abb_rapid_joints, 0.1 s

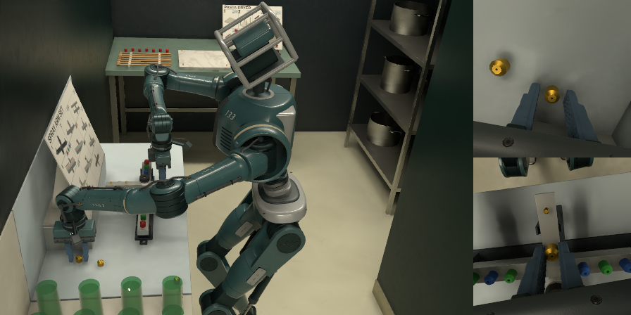R joints 96 14 -97 112 94 -83 91, 333 10 113, -1 -1 -100, -11 99 -1, 17. L joints 85 36 -101 63 93 -76 -63, 576 280 16, -1 0 -100, 100 1 -1, 31. Torso joints 373. Base. Camera 311 1460 1043, -13 -86 -50, -99 12 6
T_ROB_R: MoveAbsJ [96.4,14.1,-97.2,112.4,94.0,-83.1,91.4], vmax, fine, tool0;
T_ROB_R: g_MoveTo 17.0;
T_ROB_L: MoveAbsJ [84.5,35.9,-101.0,62.8,93.0,-75.9,-62.8], vmax, fine, tool0;
T_ROB_L: g_MoveTo 31.5;
Set_torso [372.6];
Set_base [0.0,0.0,0.0];

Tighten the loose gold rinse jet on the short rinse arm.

T_ROB_R: MoveAbsJ [96.8,13.8,-97.7,112.3,94.1,-82.9,120.9], vmax, fine, tool0;
T_ROB_R: g_MoveTo 12.3;
T_ROB_L: MoveAbsJ [84.5,35.9,-101.0,62.7,93.0,-75.8,-62.9], vmax, fine, tool0;
Set_base [-0.2,0.0,0.0];
